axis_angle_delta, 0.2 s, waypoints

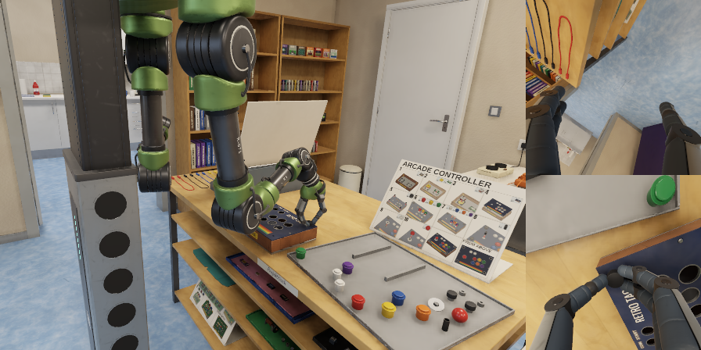R 527 -59 874, -1 0 -100, -96 29 1, 13, tips 0 -15 143, 12 15 145, -12 16 145. L 166 595 941, 16 53 -83, -85 -36 -39, 126, tips 0 75 145, 12 -74 147, -12 -74 147. Base. Camera -236 -837 1366, 55 78 -29, 82 -57 4

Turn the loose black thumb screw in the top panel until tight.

right position: 0.0 0.0 0.1; rotation: -0.02 -0.01 -1.00 35.3; gripper: 0.0; thumb: 0.0 1.5 -0.5; index: 0.0 -1.1 -0.3; middle: 0.0 -1.2 -0.4
left position: 0.0 0.0 0.0
base: 0.0 0.0 0.0
